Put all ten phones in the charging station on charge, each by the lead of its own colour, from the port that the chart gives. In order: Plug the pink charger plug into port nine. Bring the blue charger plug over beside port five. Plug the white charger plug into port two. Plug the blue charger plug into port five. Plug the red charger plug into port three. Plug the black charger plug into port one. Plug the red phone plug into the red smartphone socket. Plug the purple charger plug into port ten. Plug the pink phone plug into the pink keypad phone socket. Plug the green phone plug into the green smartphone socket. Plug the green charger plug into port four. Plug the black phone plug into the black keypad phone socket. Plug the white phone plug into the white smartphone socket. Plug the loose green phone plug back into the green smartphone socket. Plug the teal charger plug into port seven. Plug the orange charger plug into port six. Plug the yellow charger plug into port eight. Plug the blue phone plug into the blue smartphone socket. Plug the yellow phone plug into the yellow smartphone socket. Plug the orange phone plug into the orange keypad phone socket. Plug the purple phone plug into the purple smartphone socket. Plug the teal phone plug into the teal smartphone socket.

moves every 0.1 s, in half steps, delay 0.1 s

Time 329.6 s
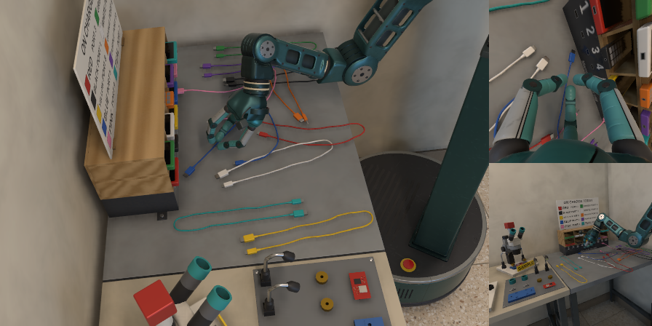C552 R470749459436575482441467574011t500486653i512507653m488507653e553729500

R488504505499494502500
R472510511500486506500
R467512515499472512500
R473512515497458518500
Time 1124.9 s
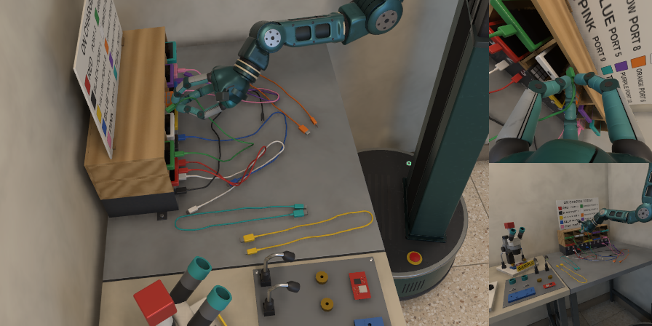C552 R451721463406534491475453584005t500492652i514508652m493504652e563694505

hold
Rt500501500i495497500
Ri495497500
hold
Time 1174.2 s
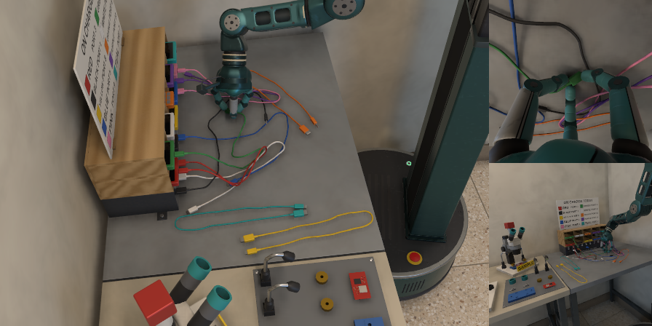C552 R477766500491600502499498600021t500486653i525514652m488507653e545688512

hold
hold
hold
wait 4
R505500497505500505500
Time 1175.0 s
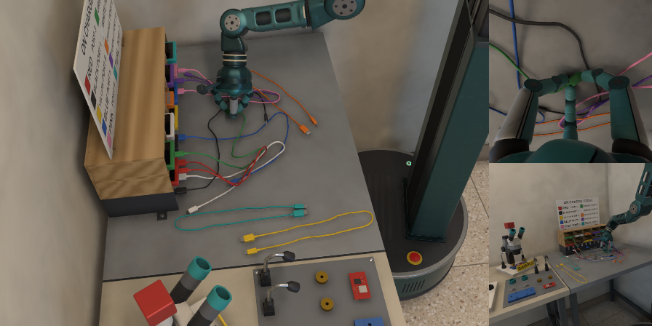C552 R477766500491600502499498600021t500486653i525514652m488507653e545689512

R507492498509500513500
R504492499507500512500
hold
hold
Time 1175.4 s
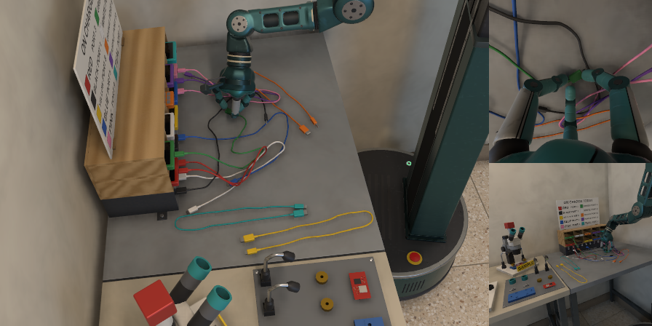C552 R478765499484599507500493600022t500486653i526515653m488507653e551691511

hold
hold
hold
Ri501501500
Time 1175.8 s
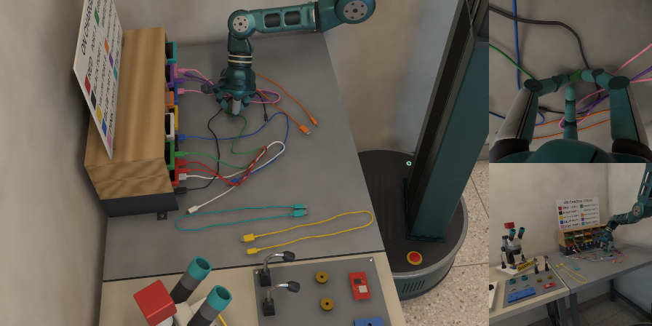C552 R477765500484599507500493600022t500486653i526515653m488507653e551691511

hold
hold
hold
hold
hold
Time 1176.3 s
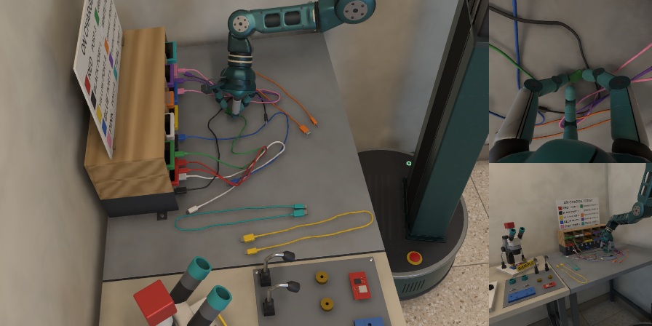C552 R477765500484599507500493600023t500486653i527516653m488507653e551691511

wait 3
R500500500497498497500
R502502501493496494500
R499506502491496487500
R498508501490498483500
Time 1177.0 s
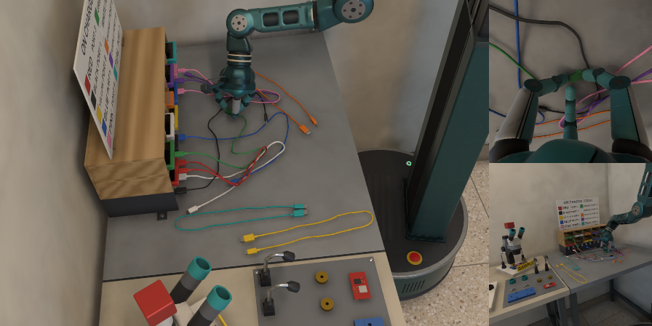C552 R478765499487599503498496600023t500486653i527516653m488507653e547690512

R496506501493500488500
R502508501
R504508499
Ri501501501
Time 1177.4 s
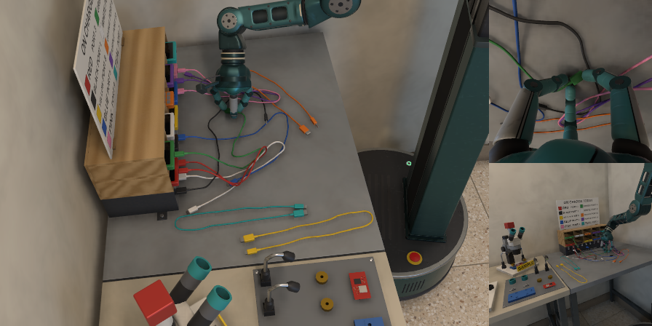C552 R477766500493600499497500600023t500486653i526515652m488507653e543688513

Ri502501501
hold
Ri502501502
Ri501501502
Ri500500502
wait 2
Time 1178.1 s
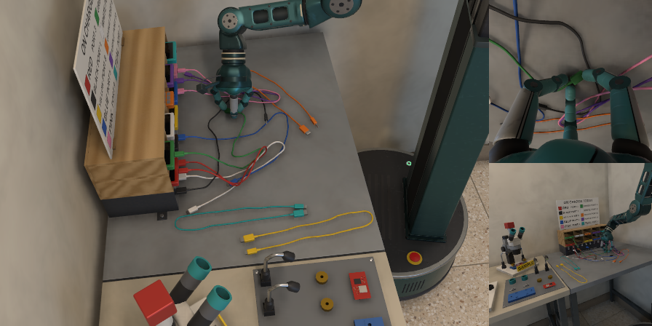C552 R477765500493600500497500600022t500486653i526515653m488507653e543688513

Ri501501502
Ri502501501
Rt500506500i503502501m505497500
hold
Ri504502500
Rt500504498m504498499
Rt500506497m505497498
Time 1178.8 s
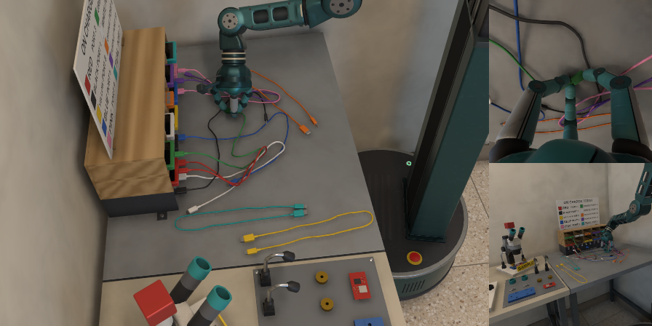C552 R477766499493600500497500600019t500490654i528516652m490505654e543688513

Rt500507496m507496496
Rt500508495i502501501m509495495
Rt500508495m510494495
Rt500509495i502501501m510494494
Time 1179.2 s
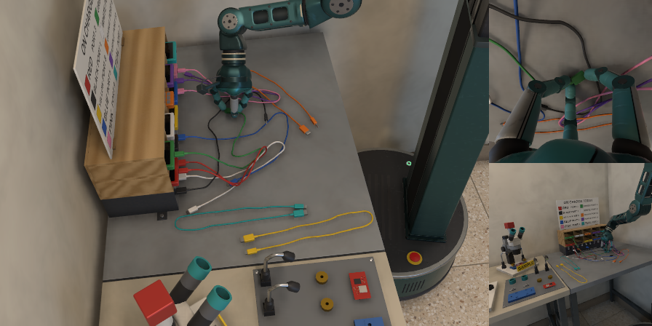C552 R477766499494600500497500600019t500491652i530517652m492505653e543688513

hold
hold
R502500501502500501500
R502488501503500505500t500502500m502499499
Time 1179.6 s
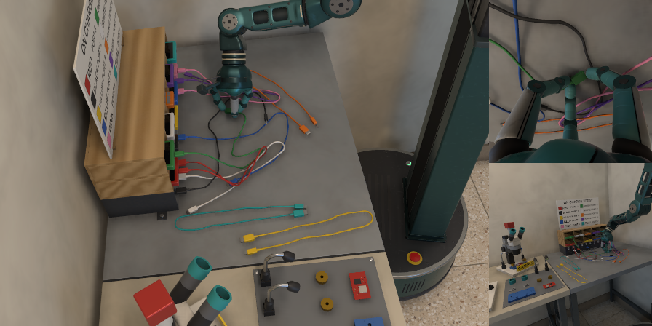C552 R478766500493600500497500600021t500491652i532519653m492505653e543688513

R502478499507500512500i501500500
R505474497510500517500t500503500m504498499
R503480497506500514500t500505499m506497498
Rt500506498m508495497
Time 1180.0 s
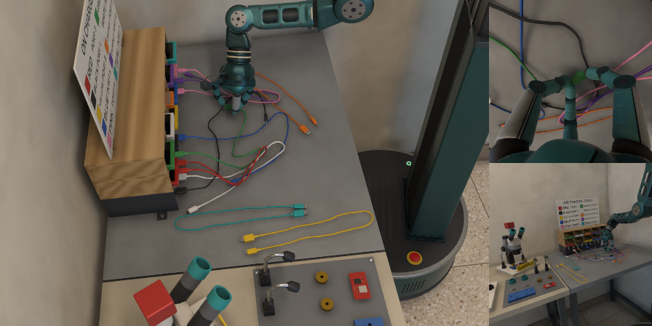C552 R478761499484599505498495600022t500490654i533519653m491505654e551691511

Rt500507497m509495495
hold
hold
R502500501
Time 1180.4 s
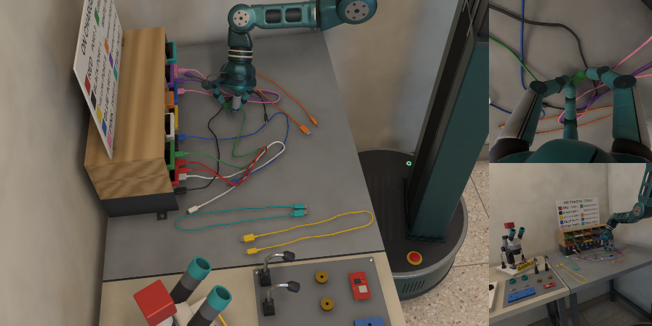C552 R478761499483598505498495600021t500491654i533519653m491505654e552691511

hold
R504500501
hold
hold
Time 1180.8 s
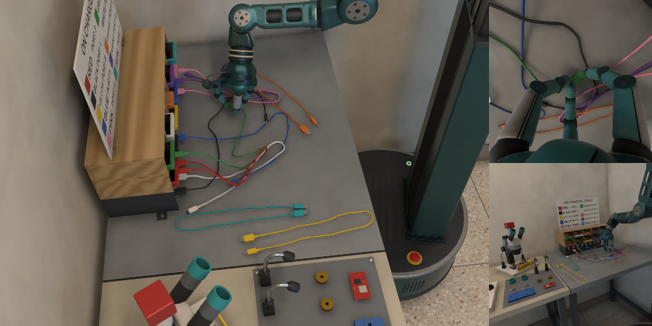C552 R478761500483598505498495600021t500491654i533519653m491505654e552691511

hold
hold
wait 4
Rt500501498i495497502m502499498
Rt500502497
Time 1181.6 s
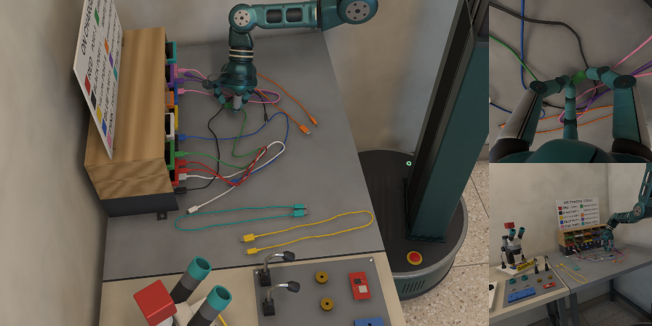C552 R478761500483598505498495600021t500490653i531518654m491505653e552691511

Rt500502496i494497500m503498497
Rt500504496i492495499m505497497
Rt500506497i492495499m506496497
Rt500508498i493496499m507496497
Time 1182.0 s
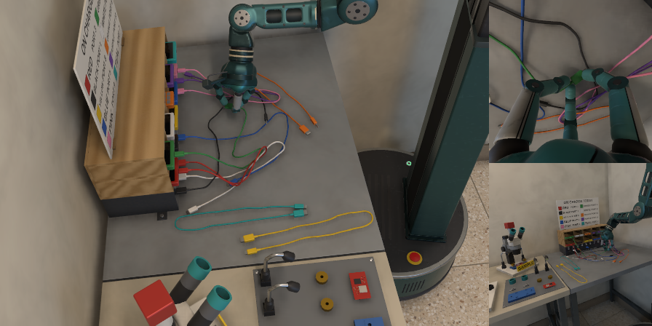C552 R478761500483598505498495600015t500490651i524514654m492505652e552691511

Rt500508499i492495498
hold
Rt500501500m502499499
Rt500501499m504498498
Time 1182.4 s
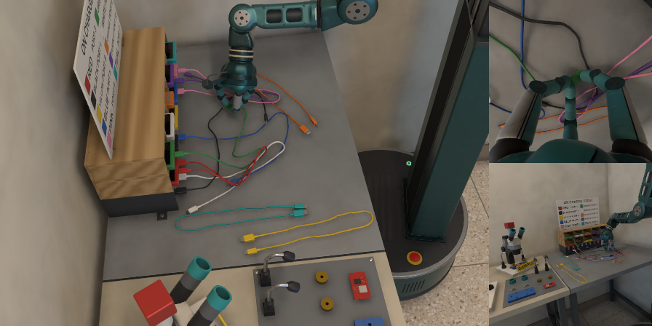C552 R478761500483598505498495600015t500491653i523514655m491505653e552691511

Rt500502498m506497497
Rt500504497m508495496
Rt500505497m509495496
Rt500507497
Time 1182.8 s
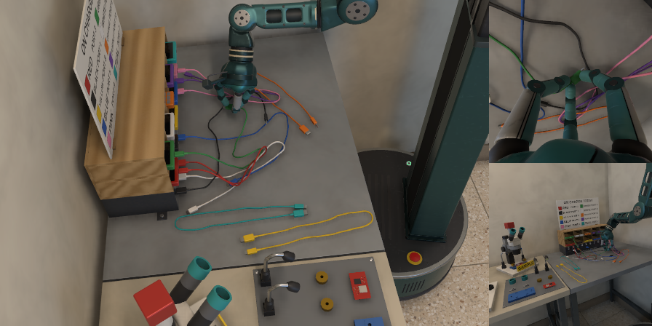C552 R478761500483598505498495600014t500490652i523513654m491505653e552691511

R498500499t500509497m509495495
hold
hold
hold
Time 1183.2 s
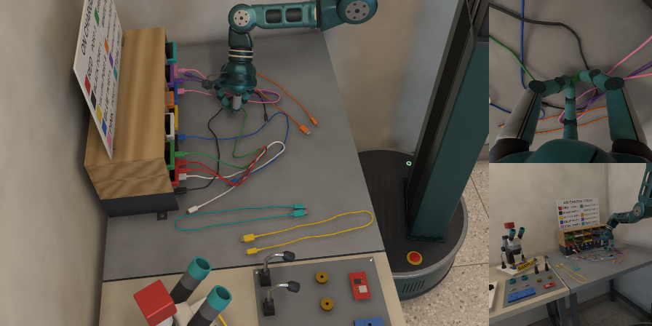C552 R478761499483598505498495600014t500491653i523513655m491505653e552691511

R496474493502498507500t500501499m501499499
R492450483503494518500t500502499m503498498
R485440465504486537500t500503498m504497497
R481446451507480550500t500505497m507496496
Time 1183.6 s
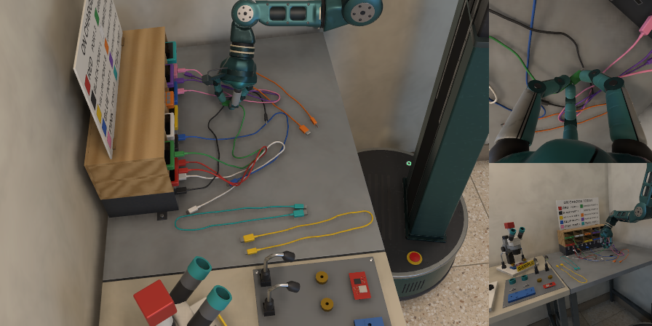C552 R475753496470595506494492599014t500490653i523513654m491505653e558693510

R475452441509474557500t500506497m508495495
R471456440511472557500t500507497m509495495
R467458439511472557500t500508497
R466460436513472558500
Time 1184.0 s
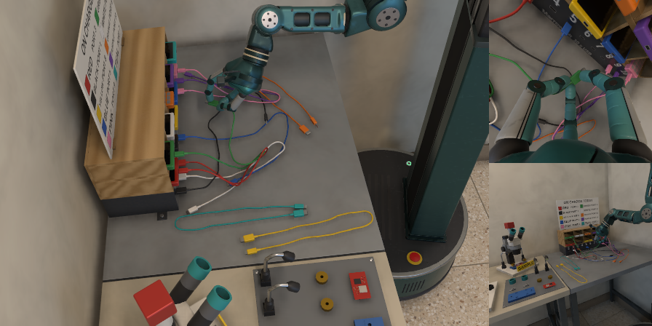C552 R468742483433574503480479596014t500491653i523513654m491505653e569695508

R463460433515472556500
R461458431516472552500
R458460434516476546500
R456466444512482537500
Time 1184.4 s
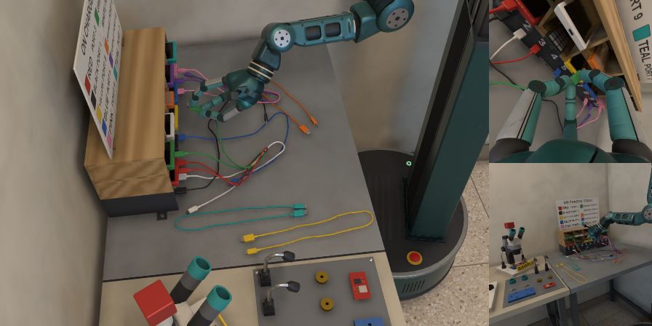C552 R459733468411544494474459588014t500491653i523513655m491505653e569695507

R455478462508490523500
R458488480503496511500
R474494490501498504500
hold
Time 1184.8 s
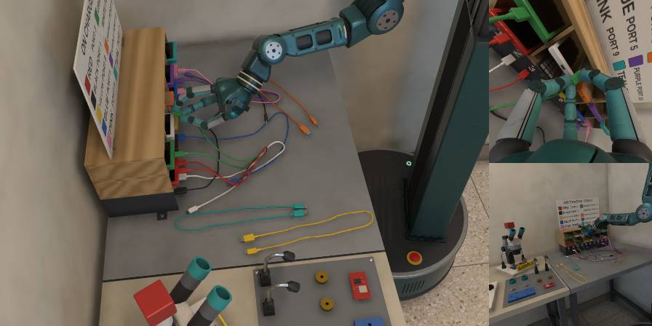C552 R451729463406534492475453585014t500491653i523513655m491505653e563694504

hold
hold
hold
hold
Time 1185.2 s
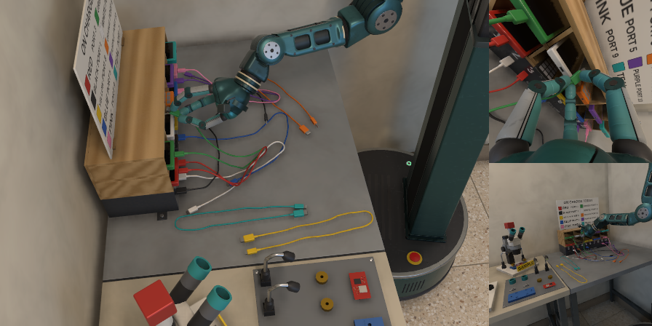C552 R451729463406534491475453585014t500491653i523513655m491505653e563694504

hold
hold
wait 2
R492498500
R486496498
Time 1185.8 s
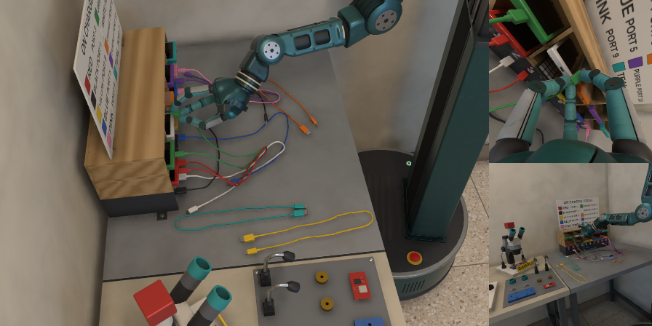C552 R451729463406534491475453585014t500491653i523513655m491505653e562694504

R490490499
R500484500
R506480502
R510480501
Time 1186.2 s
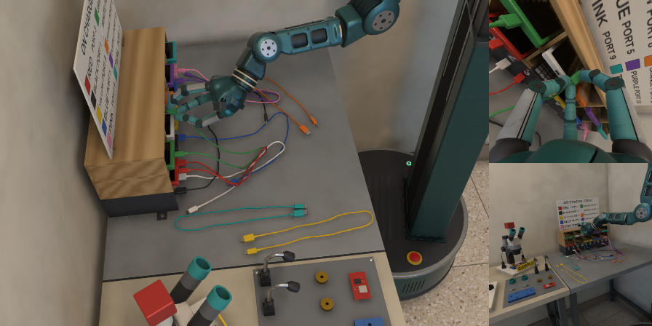C552 R450726462406534491475453585011t500491653i520511653m491505653e562694504

R510480501t500501499m503498499
R506480500m504498499
R504480501t500502499m506496498
R502482501t500504499m508495497
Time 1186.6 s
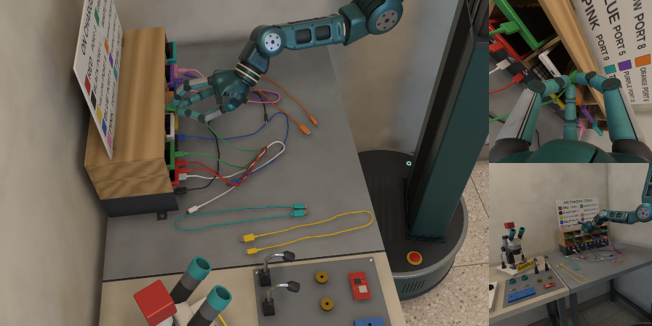C552 R451722463406534491475453585010t500490653i516509652m491505654e563694504

R502486501t500505498m509495495
R500492500t500507497m509495495
hold
hold
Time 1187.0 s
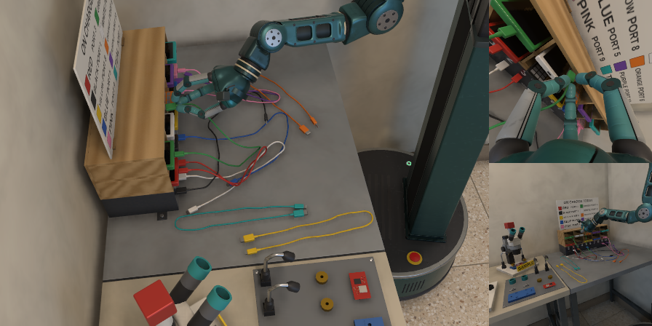C552 R452720463406534491475453585009t500490653i516509652m491505654e563694505

R500498500500498500500
hold
hold
hold
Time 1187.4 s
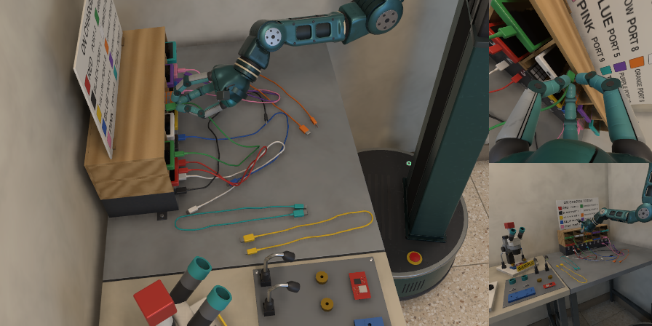C552 R452720463407534491474453584009t500490653i516509652m491505654e563694505

hold
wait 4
Rt500502499i495497501m502499498
Rt500503498
Rt500504497
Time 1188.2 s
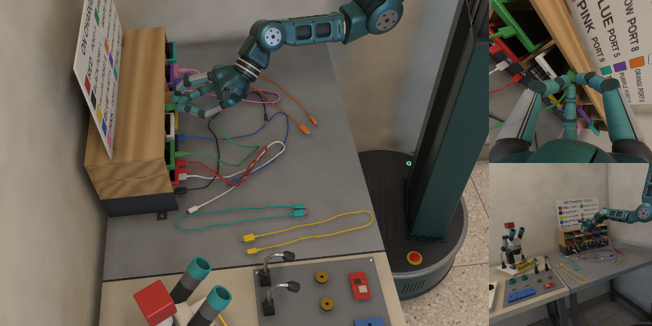C552 R452720463406534491474453584007t500490653i513508653m490505654e563694505

Rt500506497i495497500m505497497
Rt500507497i495497499m507496496
Rt500507497m508495495
Rt500508497m510494494
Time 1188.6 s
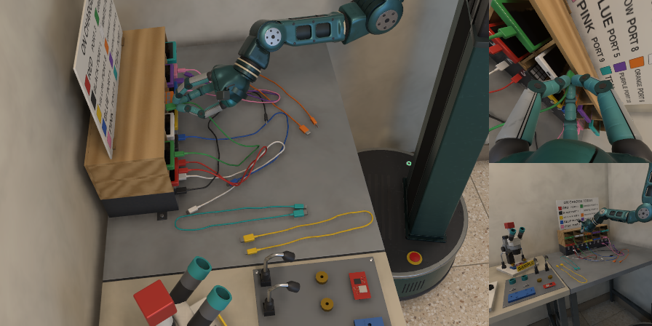C552 R452720463406534491474453584003t500491652i508505653m491505653e563694505

hold
hold
hold
R504502499
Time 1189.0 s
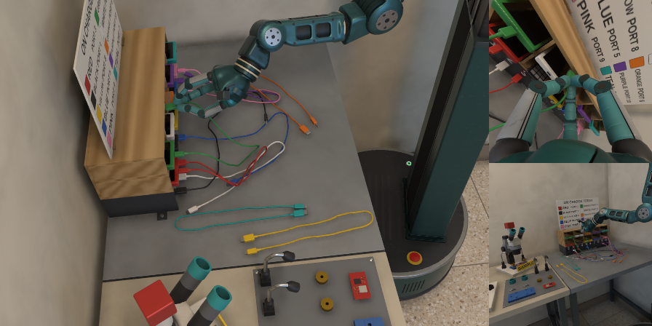C552 R452720463407534491474453584002t500492653i508505653m491505653e563694505

R512506501
R528510504
R538510505
R529506502
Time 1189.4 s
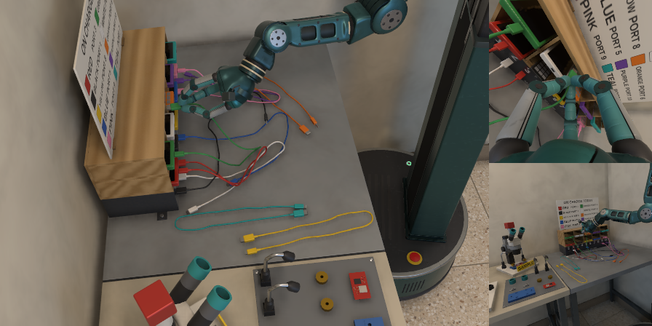C552 R457722463407534491474453584002t500492653i508505653m491505653e568695506

R510502501
hold
hold
hold
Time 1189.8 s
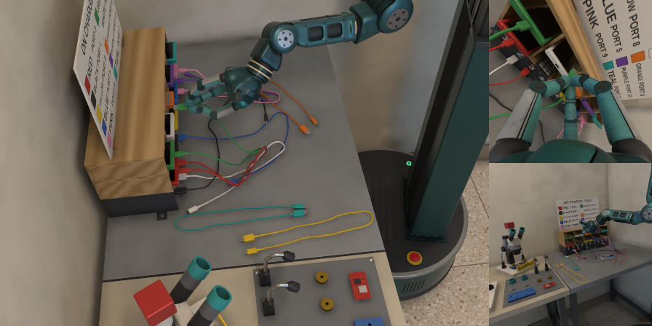C552 R458722463407534491474453584002t500492653i508505653m491505653e569695506

hold
R502508501e500510500
R500526500e500528500
R500542500e500542500
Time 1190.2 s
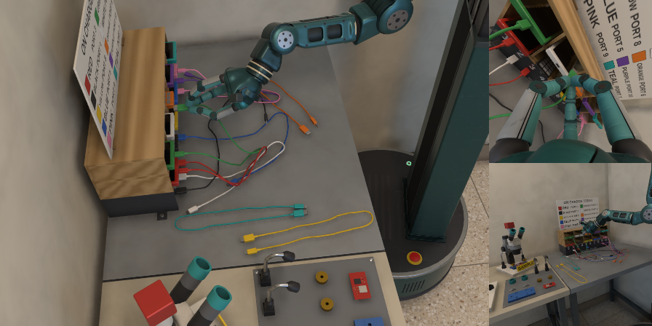C552 R458725463406534491474453584002t500492653i508505653m491505653e569698506

R498546499e500544500
R500542500e500542500
R500530500e500534500
hold
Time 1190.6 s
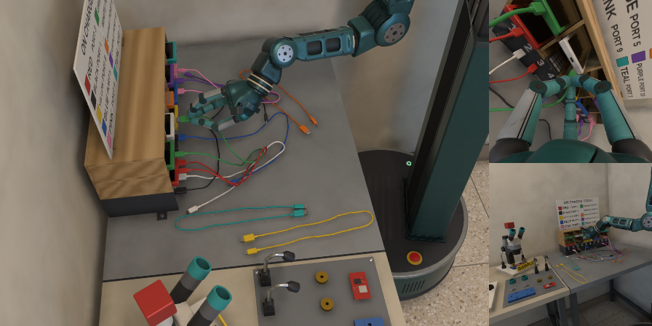C552 R458734463407534491474453584002t500492653i508505653m491505653e569706506

hold
hold
hold
hold
R500528500496500501500
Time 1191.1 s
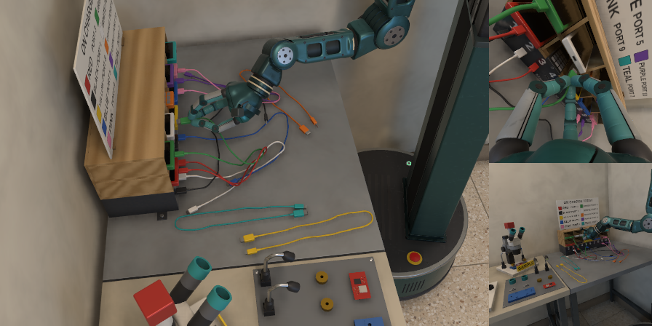C552 R458734463406534491474453584002t500492653i508505653m491505653e569707506

R500554500493498502500
R501566502486498506500
R500562500480500511500
R500560500482504512500
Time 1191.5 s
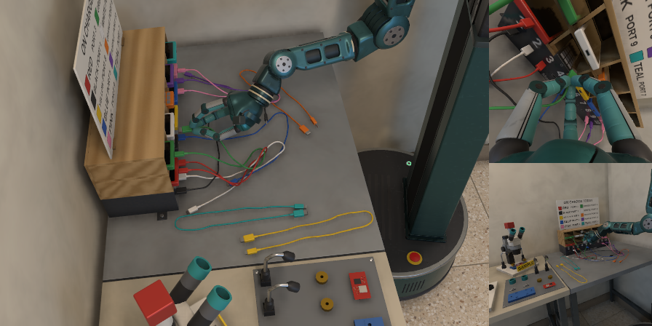C552 R458746463405529487476460589002t500492653i508505653m491505653e569707507

R498558501488508511500
R496560501494510507500
R492556500499508502500
R494534498
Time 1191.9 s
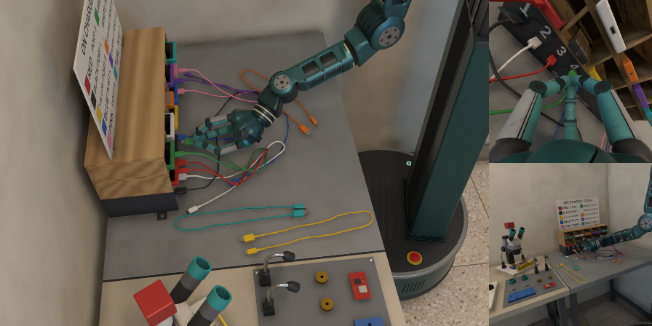C552 R457757463403523491483464592002t500492653i508505653m491505653e564706504

R498512499
hold
hold
R500500500
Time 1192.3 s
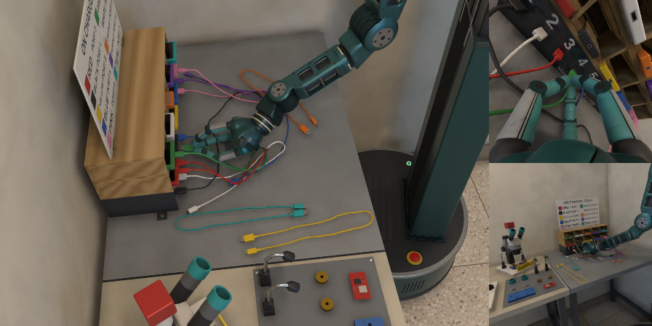C552 R457759463403523492483464592002t500492653i508505653m491505653e562705504

hold
hold
hold
hold
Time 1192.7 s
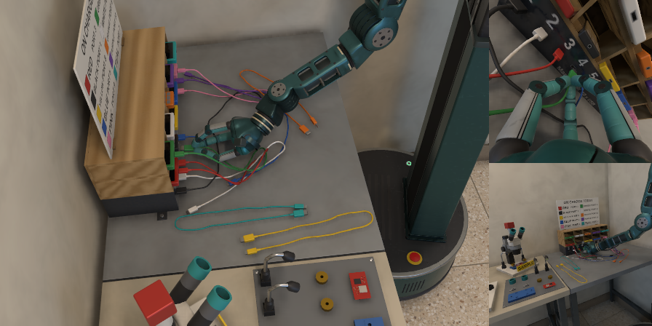C552 R456760463403523492483464592002t500492653i508505653m491505653e562705504

hold
R492498500495500488500
R484498500489500480500
R485500500492500485500
R496502499
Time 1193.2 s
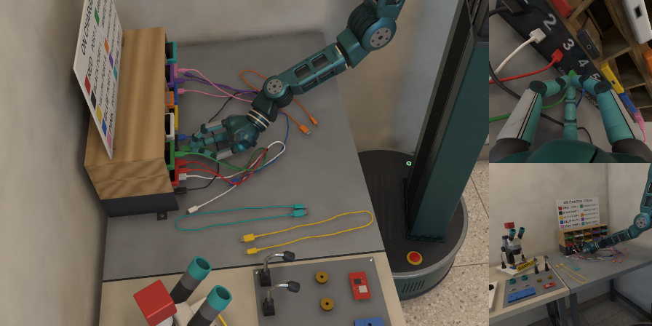C552 R454760463406532490480470593002t500492653i508505653m491505653e560705504

hold
hold
hold
hold
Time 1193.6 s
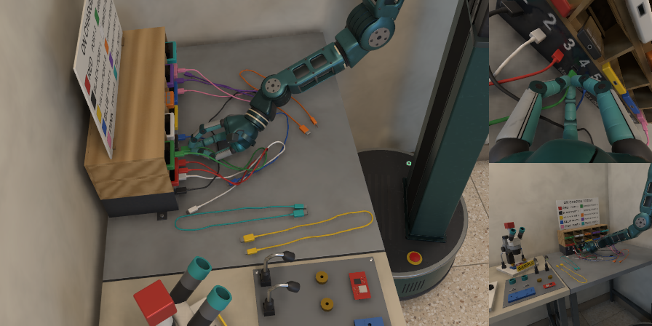C552 R454760463406532490480470593002t500492653i508505653m491505653e561705504

hold
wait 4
R498500499500498500500
R494500500
R494500500
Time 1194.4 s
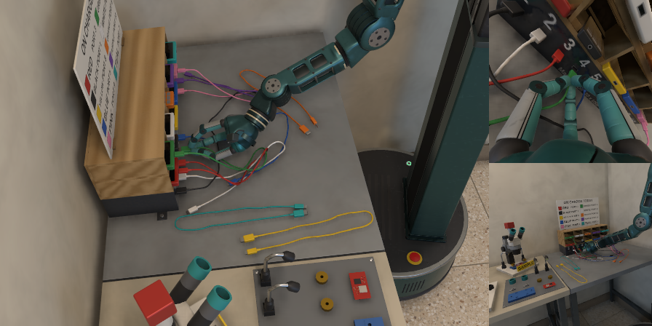C552 R454760463406532489479470593002t500492653i508505653m491505653e560705504

R496500499
R496500499
hold
R496498501
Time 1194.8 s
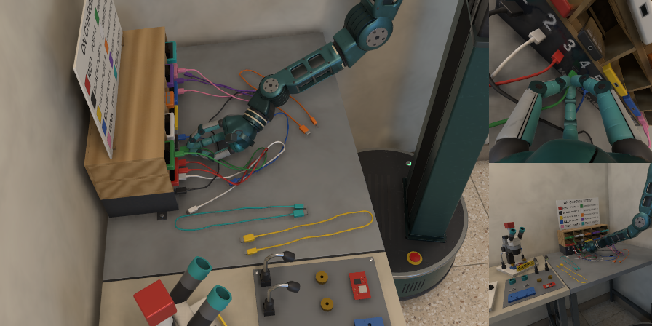C552 R453760463406532489479470593002t500492653i508505653m491505653e559705504

Rt500500499m504498499
R496496501m506497498
Rt500500499m508496497
R496500499t500502499m509495496
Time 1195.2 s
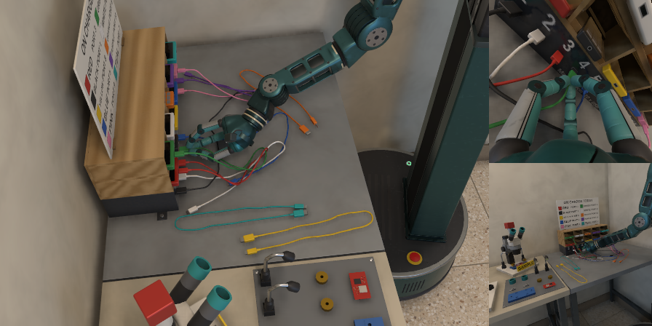C552 R453759463406532489479470593003t500490653i508504652m491505654e559705504

Rt500504498m509495495
R494500498t500506498m509495494
hold
R494498498
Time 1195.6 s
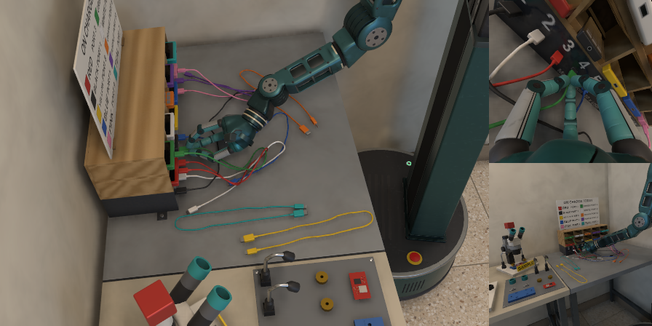C552 R453760463406532489479470593002t500490653i508504652m491505653e559705503

Rt500502500m502499499
Rt500503499m503498498
Rt500504499m505497498
Rt500505498m507496497
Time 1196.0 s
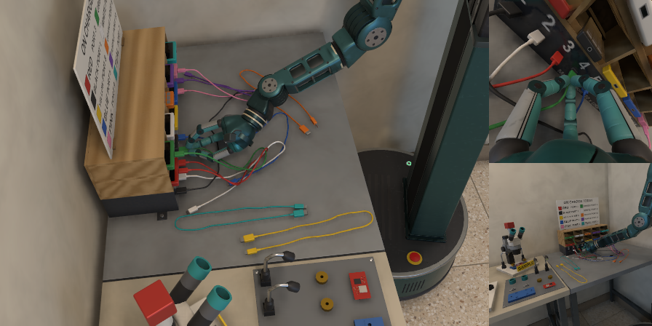C552 R453760463406532489479470593003t500490653i508504652m491505653e559704503

Rt500506497m508495496
Rt500507496m509495495
hold
hold
hold
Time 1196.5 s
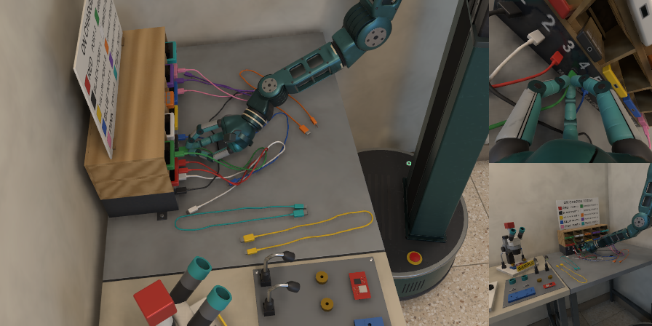C552 R453760463406532489479470593002t500491653i508504652m491505653e559704503

R494498500
R492496500
R489496501
R489496501
R487496501t500502500m503498499
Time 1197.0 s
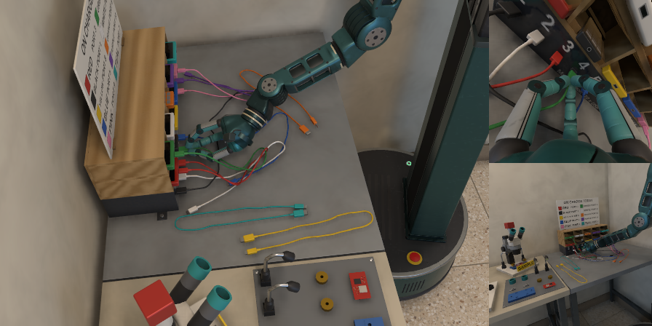C552 R453760463406533489479470593002t500491653i508504652m491505653e558704503

R485498500m504498498
R486498498t500503499m506497497
R486496498t500504498m507496496
Rt500505498m509495496
